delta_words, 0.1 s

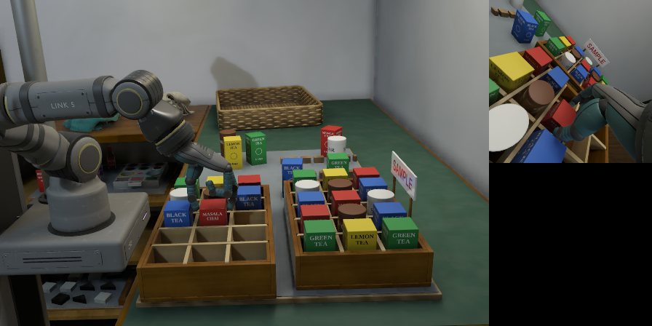R -66 320 769, -2 100 1, 100 2 -2, 29, tips 12 10 105, 12 68 105, 5 36 60. Base. Camera 415, -1 31 95, 100 4 0

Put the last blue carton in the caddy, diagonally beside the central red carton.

R right 3 up 18 away 4 open 4t500497500i500503500m500500500 B500500500
